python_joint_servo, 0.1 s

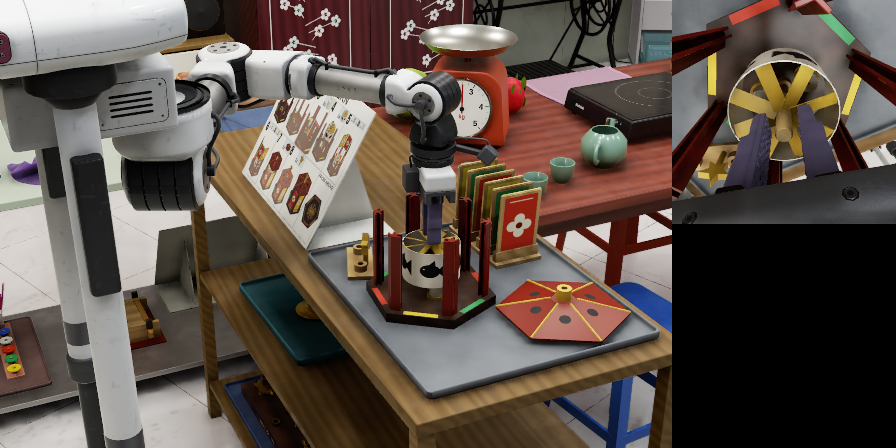R joints -65 92 87 120 -94 -91 140, 659 40 125, 0 0 -100, -25 -97 0, 23. Torso joints 585. Base. Camera -50 -1342 894, 33 84 -44, 93 -38 -2
arm.servo_j([-1.143, 1.614, 1.524, 2.091, -1.633, -1.589, 2.439])
arm.gripper.move(0.023)
torso.move(0.585)
base.move(0.000, 0.000, 0.000)

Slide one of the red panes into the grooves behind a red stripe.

arm.servo_j([-1.143, 1.619, 1.513, 2.091, -1.642, -1.596, 2.439])
